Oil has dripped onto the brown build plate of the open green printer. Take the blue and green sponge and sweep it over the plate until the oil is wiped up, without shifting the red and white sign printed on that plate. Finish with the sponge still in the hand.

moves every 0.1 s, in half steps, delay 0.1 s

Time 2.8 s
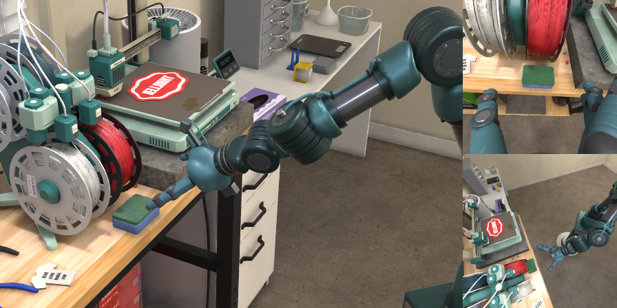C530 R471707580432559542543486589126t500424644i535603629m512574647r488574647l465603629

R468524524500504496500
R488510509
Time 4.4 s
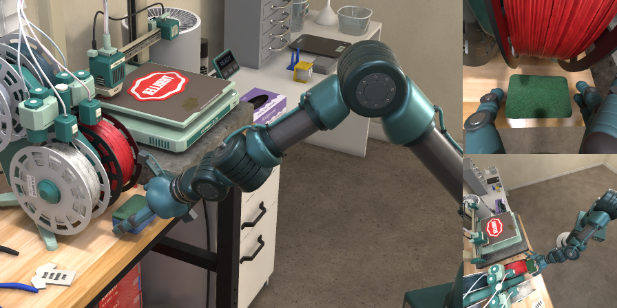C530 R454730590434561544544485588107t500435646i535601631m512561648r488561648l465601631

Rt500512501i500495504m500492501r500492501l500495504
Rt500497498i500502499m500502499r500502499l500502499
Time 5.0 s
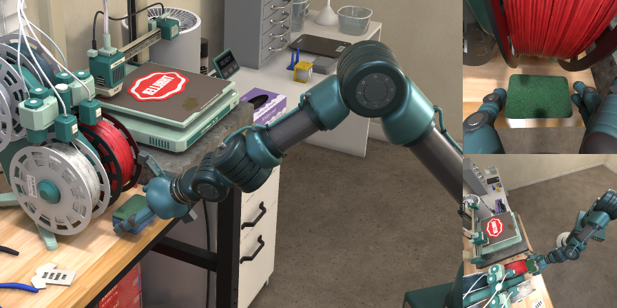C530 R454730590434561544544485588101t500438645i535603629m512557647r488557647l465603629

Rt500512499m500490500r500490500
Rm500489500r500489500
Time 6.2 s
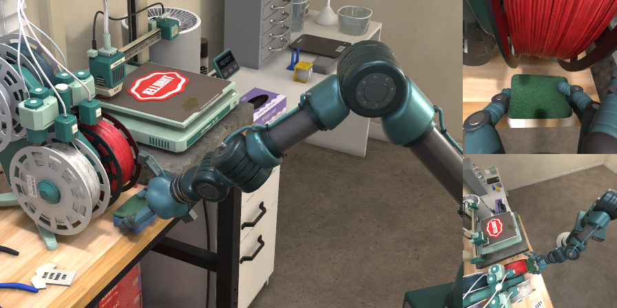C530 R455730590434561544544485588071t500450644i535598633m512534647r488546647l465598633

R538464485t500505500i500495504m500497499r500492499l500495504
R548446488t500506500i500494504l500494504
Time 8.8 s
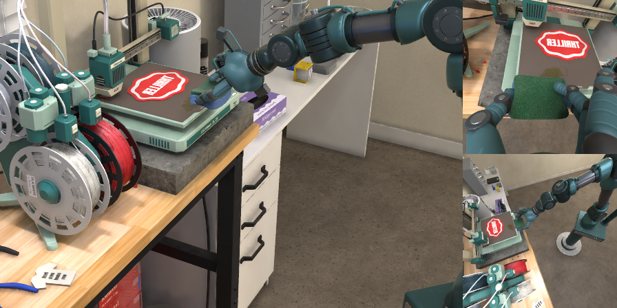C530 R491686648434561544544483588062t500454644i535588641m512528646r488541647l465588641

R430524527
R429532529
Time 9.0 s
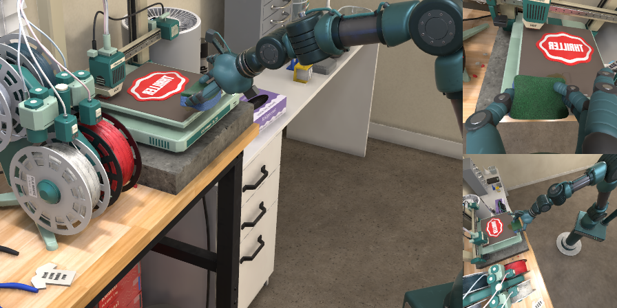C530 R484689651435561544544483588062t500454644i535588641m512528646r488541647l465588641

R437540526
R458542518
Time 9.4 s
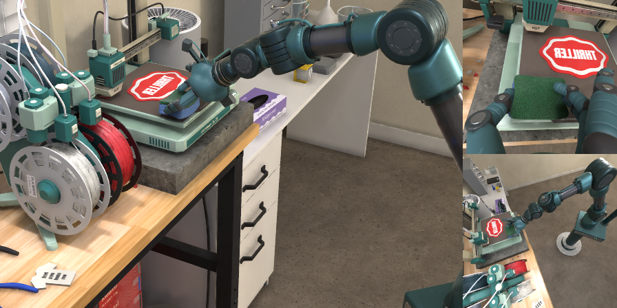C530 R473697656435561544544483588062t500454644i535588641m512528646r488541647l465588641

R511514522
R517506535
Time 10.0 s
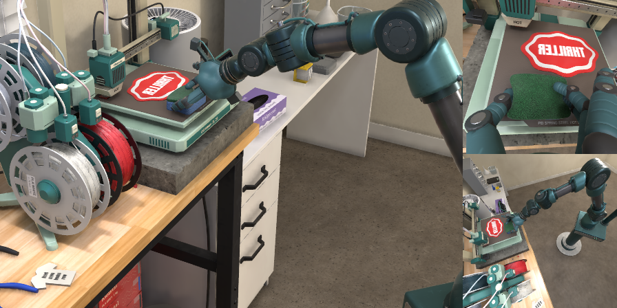C530 R478699667434561544544483588062t500454644i535588641m512528646r488541647l465588641

R532502562
R526504551
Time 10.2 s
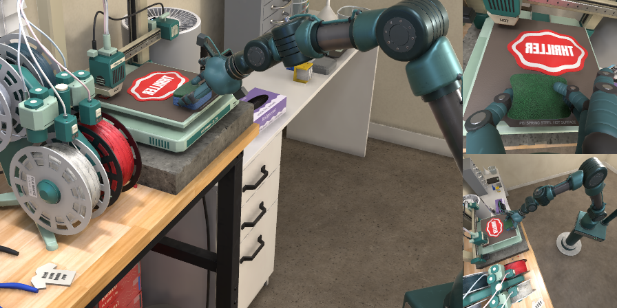C530 R481699673434561544544483588062t500454644i535588641m512528646r488541647l465588641

R521504540
R512504520
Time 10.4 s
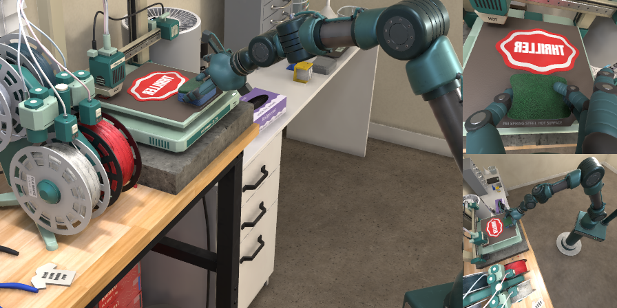C530 R484699678434561544544483588062t500454644i535588641m512528646r488541647l465588641

R497504494
R485502469
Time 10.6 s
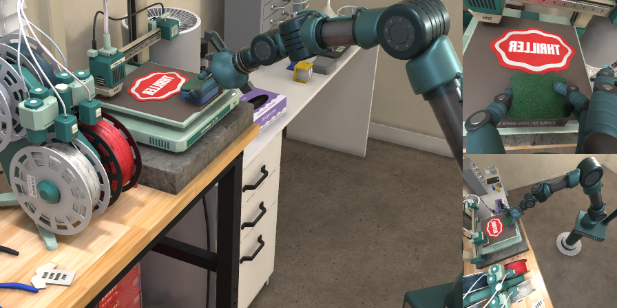C530 R484699680434561544544483588062t500454644i535588641m512528646r488541647l465588641

R476502452m500499500
R472504443
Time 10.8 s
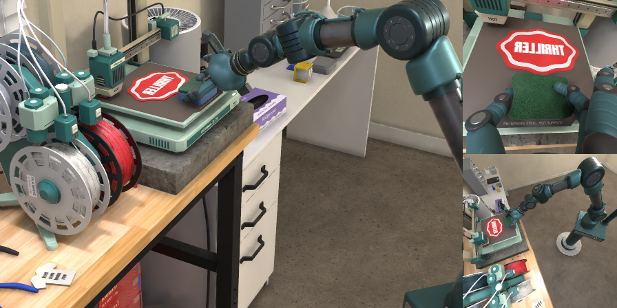C530 R482699676434561545544483588063t500455644i535588641m512529646r488542647l465588641

R469504437
R469504437
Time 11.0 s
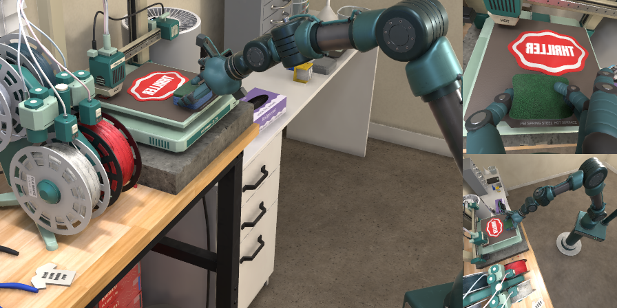C530 R480699670434561545544483588063t500455644i535588641m512529646r488542647l465588641

R470502439
R475502447
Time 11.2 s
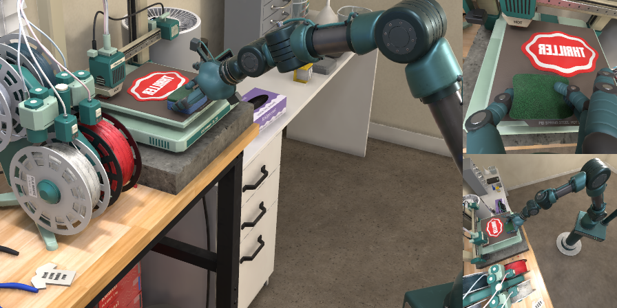C530 R476699664434561545544483588063t500455644i535588641m512529646r488542647l465588641

R481502457
R491488472
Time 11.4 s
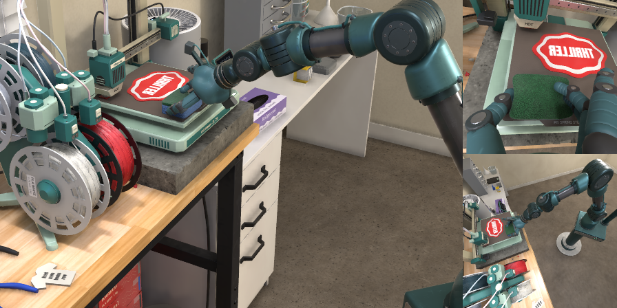C530 R474699659434561545544483588063t500455644i535588641m512529646r488542647l465588641

R505464482
R528444486
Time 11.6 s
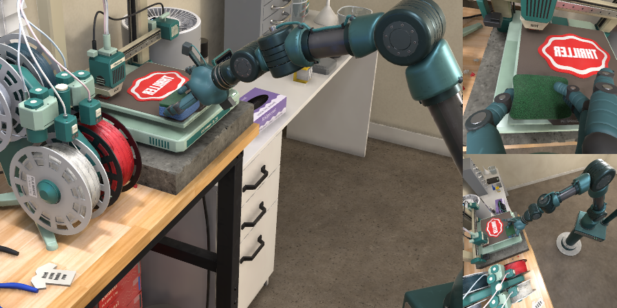C530 R473697656434561545544483588062t500455644i535588641m512528646r488542647l465588641

R555440483
R575450480t500505500
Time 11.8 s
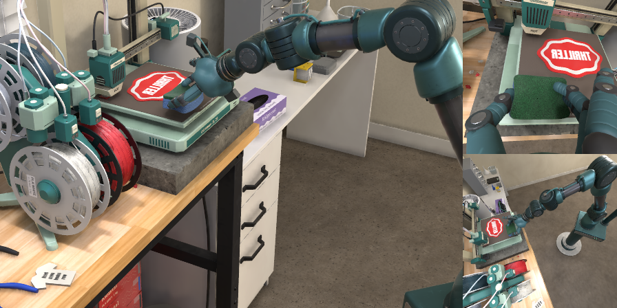C530 R477691655434561545544483588062t500455644i535588641m512528646r488542647l465588641

R584462481
R579472482
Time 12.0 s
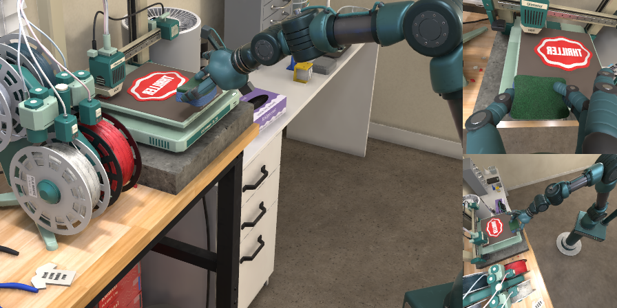C530 R488685652434561545544483588061t500455644i535588641m512528646r488541647l465588641

R565478486
R539488492
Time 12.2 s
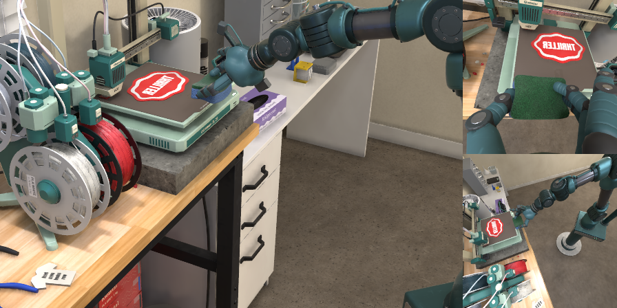C530 R495683650434561545544483588061t500455644i535588641m512528646r488541647l465588641

R516494495
R503500499
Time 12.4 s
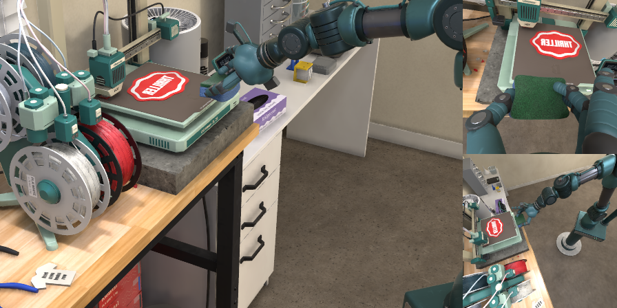C530 R497682650434561545544483588061t500455644i535588641m512528646r488541647l465588641

hold
hold
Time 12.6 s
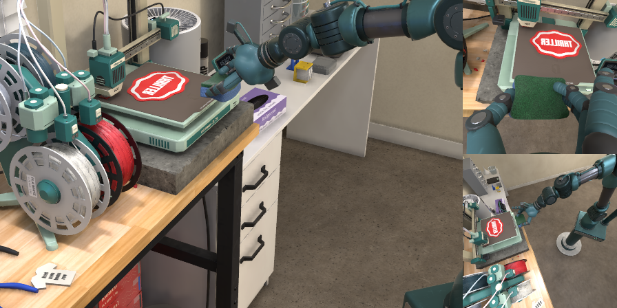C530 R497682650434561544544483588061t500455644i535588641m512528646r488541647l465588641

hold
hold
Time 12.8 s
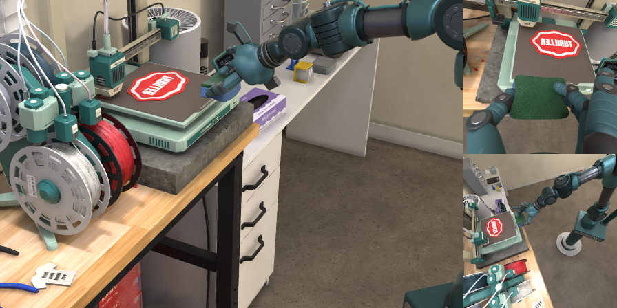C530 R497682650434561544544483588061t500455644i535588641m512528646r488541647l465588641

hold
hold
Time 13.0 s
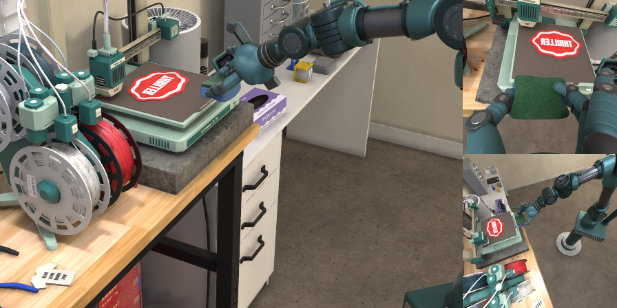C530 R497682650434561544544483588061t500455644i535588641m512528646r488541647l465588641

hold
hold
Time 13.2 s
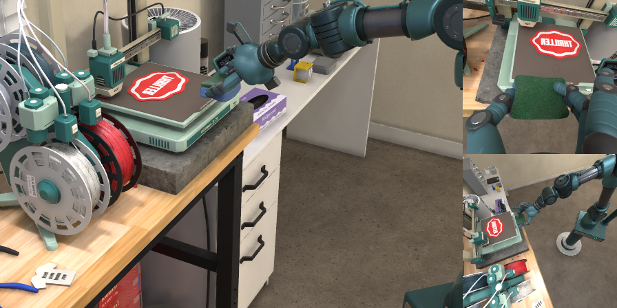C530 R497682650434561544544483588061t500455644i535588641m512528646r488541647l465588641

hold
hold
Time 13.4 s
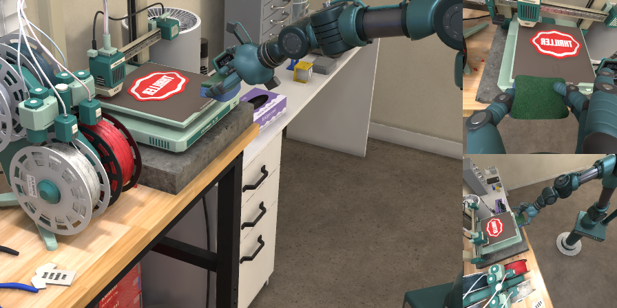C530 R497682650434561544544483588061t500455644i535588641m512528646r488541647l465588641

hold
hold
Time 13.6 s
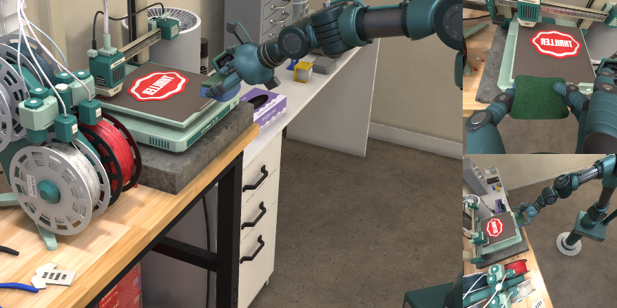C530 R497682650434561544544483588061t500455644i535588641m512528646r488541647l465588641

hold
hold
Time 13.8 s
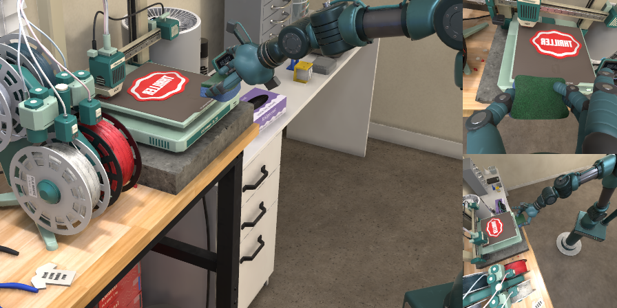C530 R497682650434561544544483588061t500455644i535588641m512528646r488541647l465588641

hold
hold
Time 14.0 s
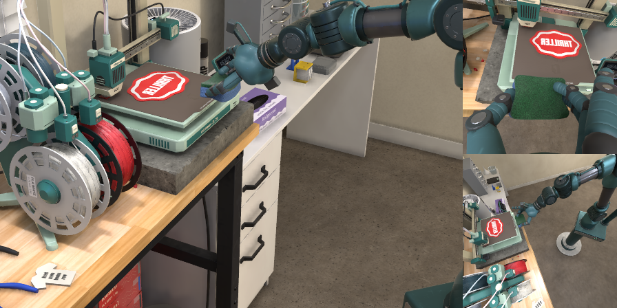C530 R497682650434561544544483588061t500455644i535588641m512528646r488541647l465588641

done
